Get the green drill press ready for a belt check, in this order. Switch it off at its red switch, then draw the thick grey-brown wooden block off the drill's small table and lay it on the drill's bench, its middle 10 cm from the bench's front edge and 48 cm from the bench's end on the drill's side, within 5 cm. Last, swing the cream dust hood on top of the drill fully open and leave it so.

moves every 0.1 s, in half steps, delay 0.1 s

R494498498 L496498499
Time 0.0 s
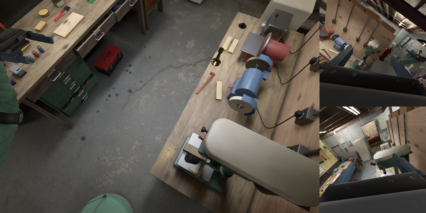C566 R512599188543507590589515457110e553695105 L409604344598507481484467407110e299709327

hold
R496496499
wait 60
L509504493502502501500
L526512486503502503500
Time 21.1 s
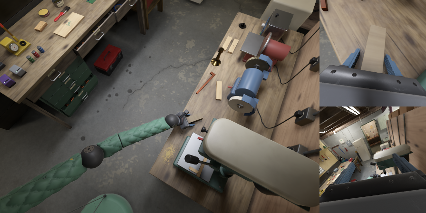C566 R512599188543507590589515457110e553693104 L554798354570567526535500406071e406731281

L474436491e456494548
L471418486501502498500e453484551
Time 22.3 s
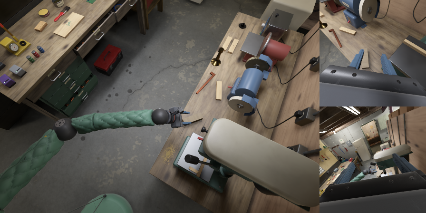C566 R512599188543507590589515457110e553694104 L541738336579558517507520402050e370715313

L478392459514522496500
L478394461514522496500
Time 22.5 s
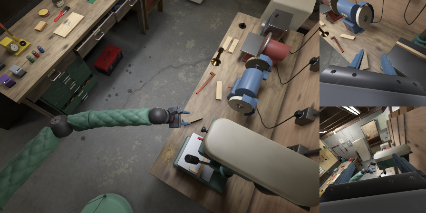C566 R512599188543507590589515457110e553694104 L538727332581556514500525403050e367710316

L478396461514520496500
L480396461514520496500
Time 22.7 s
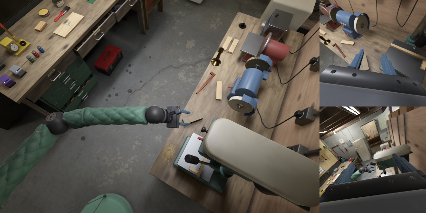C566 R512599188543507590589515457110e553694104 L536716327583555511493530405050e365705318

L480396461514522496500e497448509
L478392461514522496500
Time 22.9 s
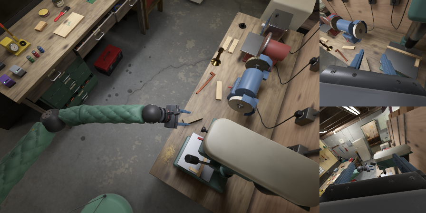C566 R512599188543507590589515457110e553694104 L534702323585553506484537408050e363699320

L476392460514520496500
L478396459514520496500
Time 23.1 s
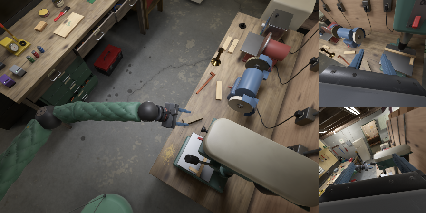C566 R512599188543507590589515457110e553694104 L532694319585552504479541411050e361693321

L478394459514520496500
L478394461514520496500
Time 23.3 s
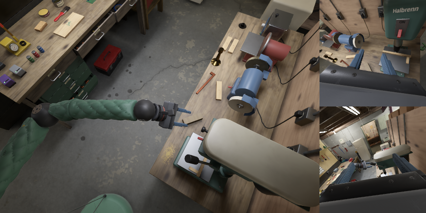C566 R512599188543507590589515457110e553694104 L530683315586551500473545415050e360688322

L478394459514522496500
L483398458514520496500
